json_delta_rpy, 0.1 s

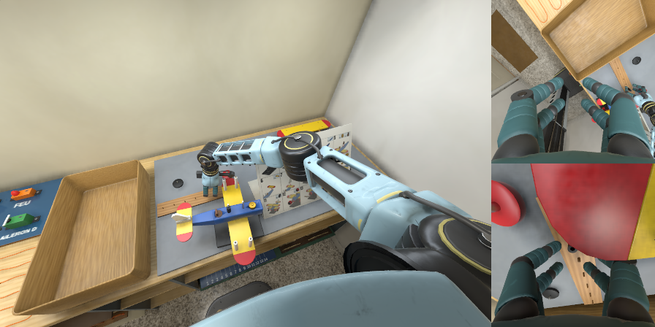R 541 -24 52, 4 13 -99, -96 28 0, 32, tips 19 -24 131, 19 24 131, -19 24 131, -19 -24 131. L 358 357 416, 0 0 -100, 80 -60 0, 26, tips 19 21 131, 19 -21 131, -19 -21 131, -19 21 131. Base. Head -21 50. Camera 126 -25 699, 59 -23 -77, -35 -94 0

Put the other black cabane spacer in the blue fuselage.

{"right": {"position": {"x": 0.3, "y": 0.0, "z": 0.0}, "grip": 0.19, "thumb": {"thumb_x": 0.0, "thumb_y": 3.0, "thumb_z": 0.0}, "index": {"index_x": 0.0, "index_y": -3.0, "index_z": 0.0}, "middle": {"middle_x": 0.0, "middle_y": -2.6, "middle_z": 0.0}, "ring": {"ring_x": 0.0, "ring_y": 3.0, "ring_z": 0.0}}, "left": {"grip": 0.24}}
